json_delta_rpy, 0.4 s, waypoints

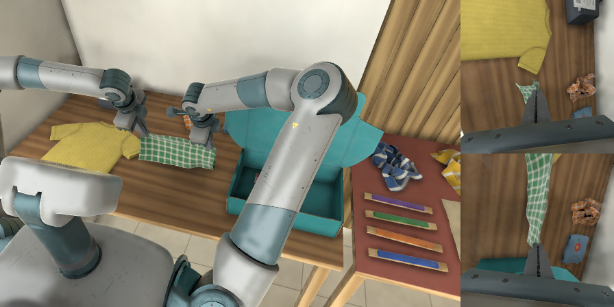R 586 -67 140, 35 0 -94, 94 0 35, 2. L 586 164 141, 35 0 -94, 94 0 35, 2. Base. Camera -126 -287 840, 70 15 -70, 24 -97 3

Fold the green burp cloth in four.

{"right": {"position": {"x": -14.4, "y": 2.4, "z": 1.2}, "rotation": {"roll": 0.0, "pitch": 2.6, "yaw": 0.0}, "grip": 0.00}, "left": {"position": {"x": -13.4, "y": 1.5, "z": 1.1}, "rotation": {"roll": 0.0, "pitch": 2.6, "yaw": 0.0}, "grip": 0.00}, "base": {"forward": 0.0, "left": 0.1, "turn_left": 0.0}}
